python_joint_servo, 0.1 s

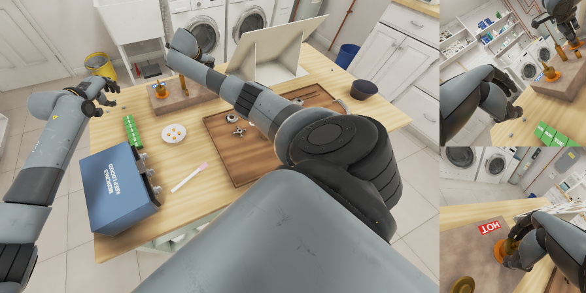R joints 49 36 -30 51 13 -88 88, 702 -456 87, 0 -1 -100, 22 -98 1, 38, tips 15 17 123, 26 72 125, 6 72 125, -14 42 56. L joints 52 16 -41 70 47 -34 -1, 745 -79 148, 33 -33 -89, -62 63 -47, 32, tips 17 -23 124, 26 -71 125, 6 -71 124, -15 -71 121. Torso joints 727. Base. Head -40 57. Camera 104 -45 589, 42 -36 -83, -65 -76 0
right.servo_j([0.858, 0.625, -0.515, 0.894, 0.233, -1.532, 1.534])
right.gripper.move(0.038)
right.move_thumb(0.015, 0.017, 0.123)
right.move_index(0.026, 0.072, 0.125)
right.move_middle(0.006, 0.072, 0.125)
right.move_ring(-0.014, 0.042, 0.056)
left.servo_j([0.914, 0.282, -0.713, 1.216, 0.817, -0.599, -0.019])
left.gripper.move(0.032)
left.move_thumb(0.017, -0.023, 0.124)
left.move_index(0.026, -0.071, 0.125)
left.move_middle(0.006, -0.071, 0.124)
left.move_ring(-0.015, -0.071, 0.121)
torso.move(0.727)
base.move(0.000, 0.000, 0.000)
head.move(-0.703, 0.987)

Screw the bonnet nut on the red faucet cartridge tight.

right.servo_j([0.726, 0.746, -0.496, 1.124, 0.335, -1.376, 1.245])
right.gripper.move(0.042)
right.move_thumb(0.015, 0.016, 0.123)
right.move_index(0.026, 0.075, 0.125)
right.move_middle(0.006, 0.073, 0.125)
right.move_ring(-0.013, 0.043, 0.056)
left.servo_j([0.914, 0.282, -0.713, 1.220, 0.813, -0.602, -0.016])
left.move_thumb(0.017, -0.022, 0.124)
left.move_middle(0.006, -0.070, 0.125)
torso.move(0.726)
